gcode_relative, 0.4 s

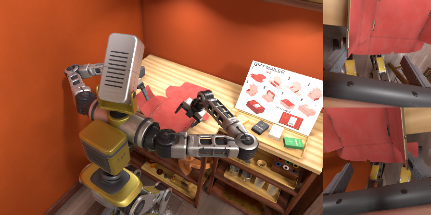R 349 -144 133, 0 46 -89, -1 -89 -46, 100. L 352 147 132, -1 -46 -89, -1 -89 46, 100. Base. Camera -462 -555 1036, 61 42 -67, 55 -83 -2

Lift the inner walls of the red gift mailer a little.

T1 G91 G1 X-0.8 Y-50.1 Z-29.9 A-4.0 B0.1 C0.0 S100.0
T2 G91 G1 X0.8 Y49.5 Z-29.6 A4.4 B-0.2 C0.1 S100.0
